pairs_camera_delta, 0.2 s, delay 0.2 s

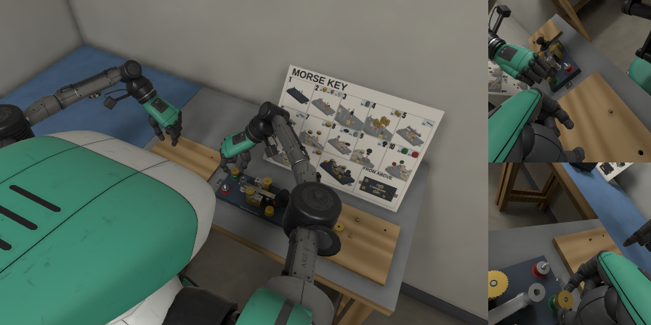R -28 22 1025, -1 64 76, -100 6 -6, 10, tips 12 29 124, 16 64 125, 7 45 69, -10 42 61, -22 41 56. L -228 -67 1042, -1 64 77, -87 -39 31, 15, tips 15 -25 124, 15 -68 126, 6 -43 74, -10 -40 66, -21 -39 59. Base. Camera 849, 1 -64 -77

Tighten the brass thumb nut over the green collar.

R: position x=+0 y=+0 z=+0 rotation rx=+0.0 ry=+0.1 rz=+0.0 grip=+7 thumb thumb_x=+0 thumb_y=-4 thumb_z=+0 index index_x=+1 index_y=+5 index_z=+0 middle middle_x=+0 middle_y=+0 middle_z=+0 little little_x=+0 little_y=+0 little_z=+0 | L: position x=+0 y=+0 z=+0 grip=-1 thumb thumb_x=+0 thumb_y=+0 thumb_z=+0 index index_x=+0 index_y=+0 index_z=+0 middle middle_x=+0 middle_y=+0 middle_z=+0 ring ring_x=+0 ring_y=+0 ring_z=-1 little little_x=+0 little_y=+0 little_z=+0 | base forward=+0 left=+0 turn_left=+0.0
